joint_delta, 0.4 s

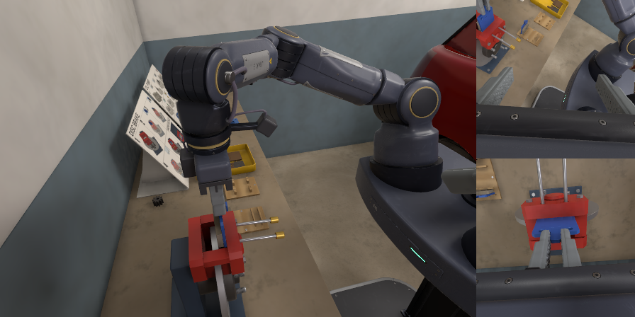R joints 3 64 66 64 112 -98 -126, 553 -23 1080, 0 0 -100, 3 100 0, 13. L joints -26 -18 -25 110 23 81 113, 299 165 1259, 10 -77 -63, -92 -31 24, 110. Torso joints 573. Base. Camera 566 319 1400, -13 -82 -56, -98 20 -7

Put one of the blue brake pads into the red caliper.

R515515492527490527511487
